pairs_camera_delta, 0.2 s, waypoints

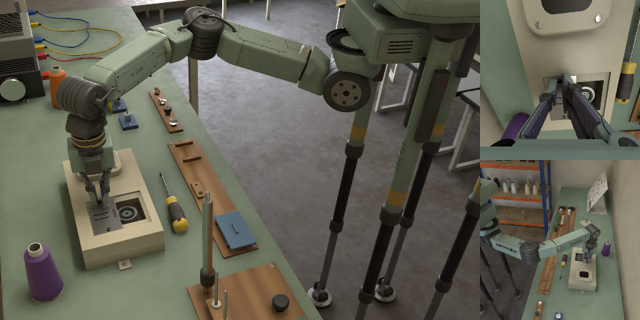R -299 80 1097, -4 79 61, 96 -15 25, 8. Base. Camera 1626, 4 -79 -61

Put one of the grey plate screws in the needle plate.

position x=-3 y=+0 z=+0 rotation rx=-1.1 ry=+22.5 rz=+17.5 grip=-1 | base forward=+0 left=+0 turn_left=+0.0
